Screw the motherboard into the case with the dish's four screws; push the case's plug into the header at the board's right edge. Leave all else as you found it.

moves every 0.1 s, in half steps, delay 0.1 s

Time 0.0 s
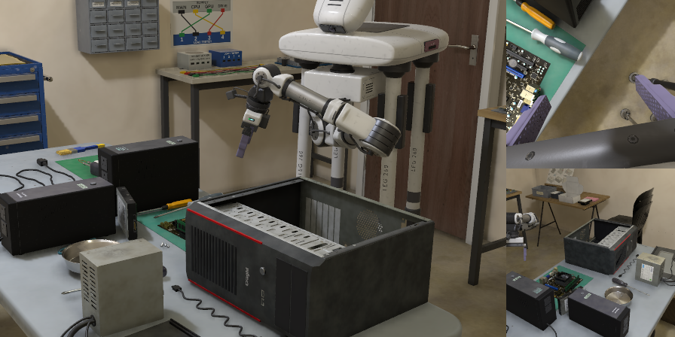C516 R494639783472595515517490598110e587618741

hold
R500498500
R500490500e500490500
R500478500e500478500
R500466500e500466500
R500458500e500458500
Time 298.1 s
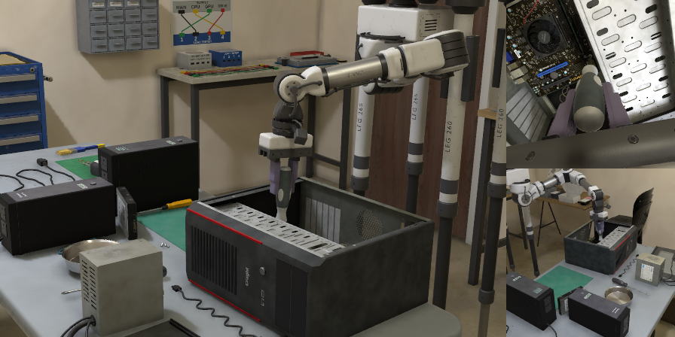C516 R517628644495600495408494462031e607551665

R506508499493628495500
R505506497493628495500
R504506495493630495500
R504506495493630495500
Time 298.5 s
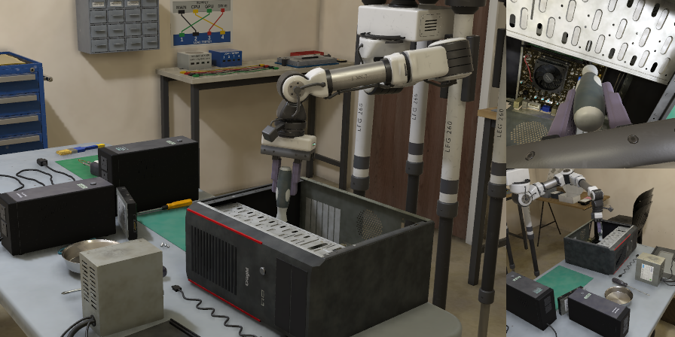C516 R518628644494600495411497546031e609555665

R504506495493628495500
R501506495492628493500
R501506495492628493500
R500506493492628493500
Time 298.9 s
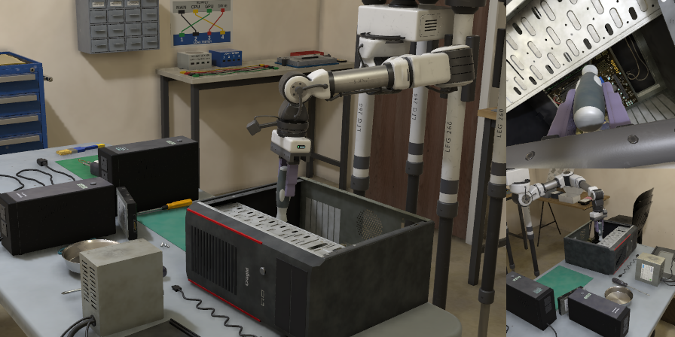C516 R518628643494600496478503598031e610558664

R500506493493628495500
R499506494492628493500
R497506495492628493500
R495506496492630493500
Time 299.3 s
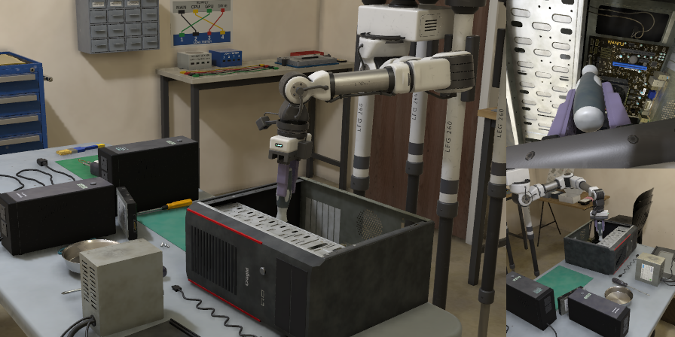C516 R518628642494600496561507579031e611561664

R495506496492630493500
R495506499492628493500
R495506499492628493500
R495506499492628493500
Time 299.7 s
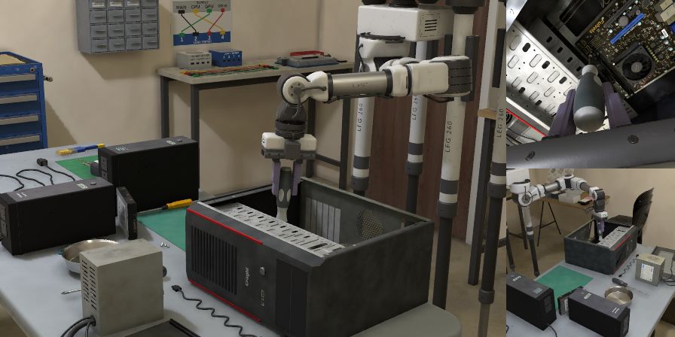C516 R517628642494600496600505493031e609564663

R496506500493628495500
R497506502493628495500
R497502502493602495500
R499494503496556498500
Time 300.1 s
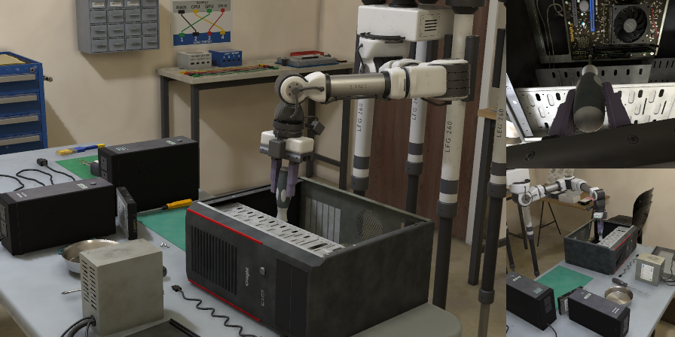C516 R516628642495600496559500420031e608565663

R502488499500494500500
R503484498504432502500
R503488498506390506500
R503494498507374505500
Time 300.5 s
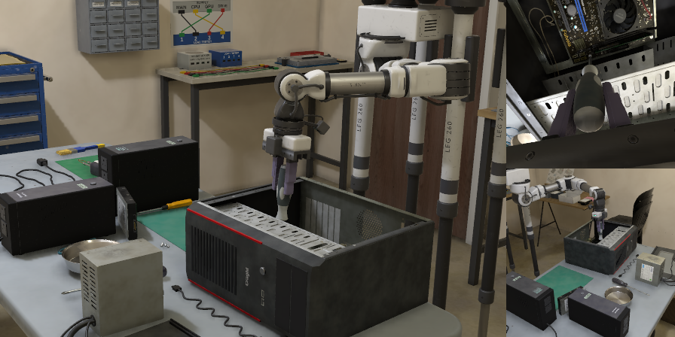C516 R516626642495600496564500423031e609564663

R503498498508374507500
R504498500508374507500
R505500501508374507500
R504500502509374504500
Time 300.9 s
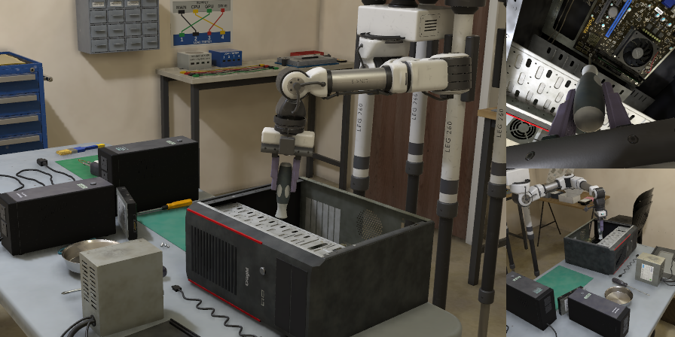C516 R517625642494600496599506509031e610561664

R502500503509374504500e501492502
R502498503507374505500
R502500503508372507500
R500500504508372507500
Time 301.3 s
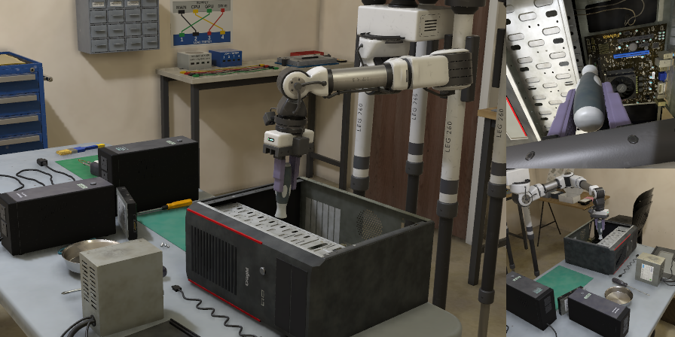C516 R518625642494600496557506582031e610558664

R500500504507372505500
R499498505507374505500
R499498505507374505500
R498498504507374505500
